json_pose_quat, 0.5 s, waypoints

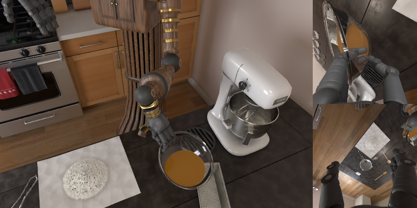R 669 23 672, 0 0 -100, 0 100 0, 126, tips 0 -75 145, 23 74 147, 0 74 147, -23 74 147. L 606 438 194, 19 45 -87, -28 -83 -49, 1, tips 0 15 144, 23 -6 145, 0 -4 145, -23 -5 145. Camera 1125 613 961, -66 -27 -70, -38 93 0
{"right": {"position": [0.669, 0.023, 0.672], "rotation": [0.001, 0.000, -1.000, 0.001], "gripper": 0.126, "thumb": [0.000, -0.075, 0.145], "index": [0.023, 0.074, 0.147], "middle": [0.000, 0.074, 0.147], "ring": [-0.023, 0.074, 0.147]}, "left": {"position": [0.606, 0.438, 0.194], "rotation": [0.246, -0.954, 0.163, -0.058], "gripper": 0.001, "thumb": [0.000, 0.015, 0.144], "index": [0.023, -0.006, 0.145], "middle": [0.000, -0.004, 0.145], "ring": [-0.023, -0.005, 0.145]}}

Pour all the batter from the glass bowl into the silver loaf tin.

{"right": {"position": [0.667, 0.022, 0.674], "rotation": [0.000, 0.000, -1.000, 0.000]}, "left": {"position": [0.616, 0.451, 0.210], "rotation": [0.207, -0.970, 0.118, -0.046], "gripper": 0.000, "thumb": [0.000, -0.016, 0.126], "index": [0.023, 0.006, 0.140], "middle": [0.000, 0.002, 0.142], "ring": [-0.023, 0.009, 0.137]}}
